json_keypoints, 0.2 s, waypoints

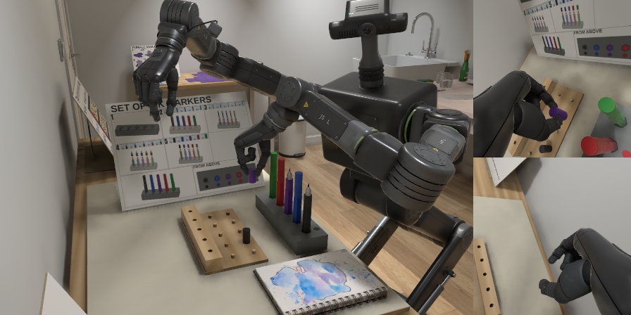R 649 -100 314, 0 0 -100, 89 45 0, 17, tips 15 25 124, 15 69 126, 6 44 74, -10 40 66, -21 39 60. L 455 -35 151, 0 0 -100, -61 79 0, 3, tips 15 -35 124, 16 -60 125, 7 -44 63, -10 -42 57, -22 -42 51. Base. Camera 1026 709 536, -54 -77 -35, -81 58 -2
{"right": {"points": [648.4, -99.8, 434.3, 632.5, -108.1, 314.3, 665.3, -91.5, 314.4], "thumb": [15.3, 24.6, 124.2], "index": [15.4, 68.9, 125.6], "middle": [6.2, 43.6, 74.2], "ring": [-10.0, 40.3, 65.8], "little": [-21.0, 38.9, 59.7]}, "left": {"points": [455.3, -35.3, 271.1, 448.5, -26.5, 151.1, 462.2, -44.4, 151.1], "thumb": [14.8, -34.7, 123.7], "index": [16.2, -60.3, 124.7], "middle": [6.8, -44.4, 63.0], "ring": [-10.2, -41.7, 56.5], "little": [-21.9, -41.7, 51.1]}, "base": [0.0, 0.0, 0.000]}

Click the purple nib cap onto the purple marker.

{"right": {"points": [648.7, -99.8, 434.2, 632.7, -108.3, 314.1, 665.6, -91.7, 314.2], "thumb": [15.4, 24.0, 124.2], "index": [15.3, 68.7, 125.5], "middle": [6.1, 43.7, 74.5], "ring": [-10.1, 40.3, 65.9], "little": [-20.6, 38.8, 59.7]}, "left": {"points": [431.9, -2.6, 305.1, 425.2, 5.8, 185.1, 437.4, -10.1, 185.0], "thumb": [18.6, -61.6, 112.0], "index": [20.5, -34.3, 112.9], "middle": [6.8, -44.6, 62.9], "ring": [-10.2, -43.7, 55.5], "little": [-21.6, -41.8, 50.8]}, "base": [-0.1, 0.0, 0.000]}
